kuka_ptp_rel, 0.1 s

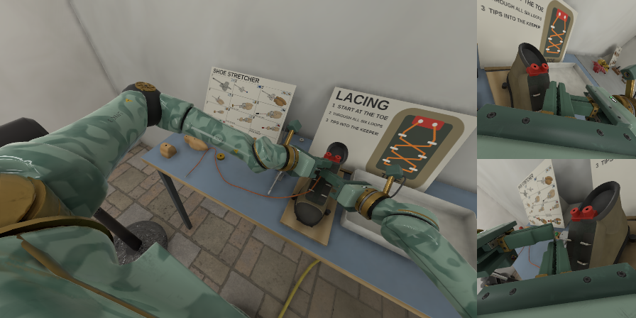R joints 46 31 -56 104 52 -33 37, 545 5 172, 56 77 -31, 67 -64 -37, 3. L joints 90 38 -109 109 -2 -30 124, 558 19 199, 65 -68 -33, -60 -73 33, 3. Torso joints 335. Base. Camera 135 43 572, 58 37 -72, 54 -84 0

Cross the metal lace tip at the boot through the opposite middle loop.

R: GRIP(0.0)
L: PTP_REL {A1 -0.12, A2 0.00, A3 0.07, A4 0.04, A5 -0.05, A6 -0.16, A7 0.04}
L: GRIP(20.0)
